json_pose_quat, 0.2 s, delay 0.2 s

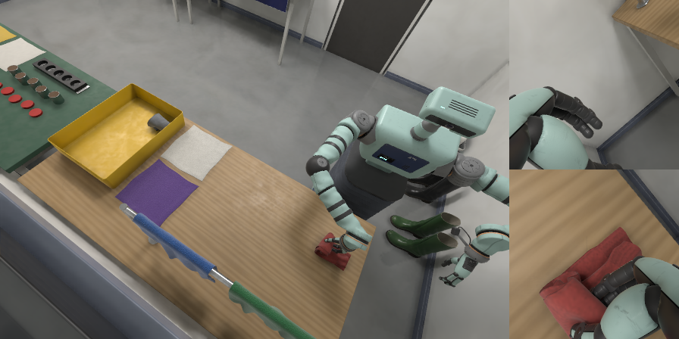R 555 -115 852, -6 -63 -77, 9 77 -63, 14, tips 13 23 104, 18 50 106, 3 50 105. L 493 270 972, 0 -1 -100, -100 0 0, 40, tips 13 -13 104, 18 -66 105, 3 -66 105. Base. Camera 968 -366 1832, -50 -17 -85, -46 88 10
{"right": {"position": [0.555, -0.115, 0.852], "rotation": [0.012, -0.050, -0.941, 0.335], "gripper": 0.014, "thumb": [0.013, 0.023, 0.104], "index": [0.018, 0.050, 0.106], "middle": [0.003, 0.050, 0.105]}, "left": {"position": [0.493, 0.270, 0.972], "rotation": [0.003, 0.709, -0.706, 0.001], "gripper": 0.040, "thumb": [0.013, -0.013, 0.104], "index": [0.018, -0.066, 0.105], "middle": [0.003, -0.066, 0.105]}, "base": [0.000, 0.000, 0.000]}

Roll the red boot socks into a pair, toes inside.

{"right": {"position": [0.556, -0.100, 0.851], "rotation": [0.007, -0.024, -0.880, 0.475], "gripper": 0.011, "thumb": [0.013, 0.026, 0.104], "index": [0.018, 0.049, 0.105], "middle": [0.003, 0.049, 0.105]}}
